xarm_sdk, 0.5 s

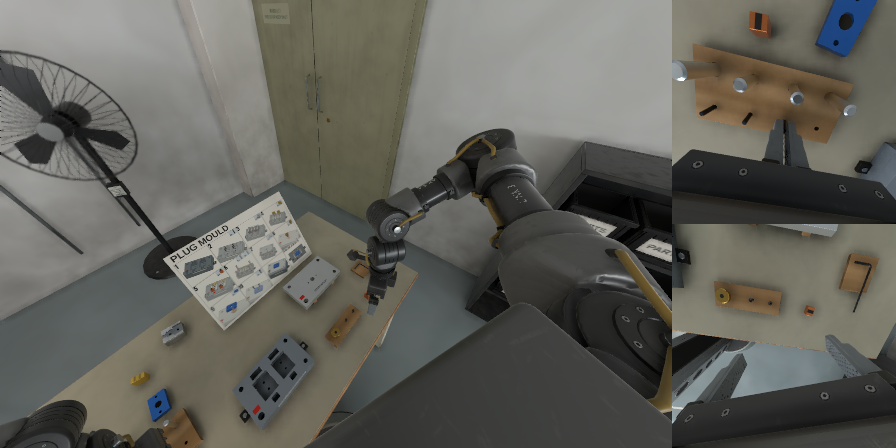R 381 -300 147, 0 1 -100, 72 -69 0, 110. L 289 319 42, 0 0 -100, 41 -91 0, 5. Base. Camera 124 -37 771, 65 -33 -69, -45 -89 0
right.set_servo_cartesian([380.5, -300.1, 147.1, -179.8, -0.2, 46.2])
right.set_gripper_position(850)
left.set_servo_cartesian([289.0, 318.9, 42.0, -179.8, 0.1, 24.4])
left.set_gripper_position(35)
base.move(0.0, 0.0, 0.0)

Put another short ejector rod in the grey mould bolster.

right.set_servo_cartesian([380.5, -299.9, 147.2, -179.8, -0.2, 46.2])
left.set_servo_cartesian([289.1, 314.9, 69.5, -179.8, 0.2, 24.4])
left.set_gripper_position(4)
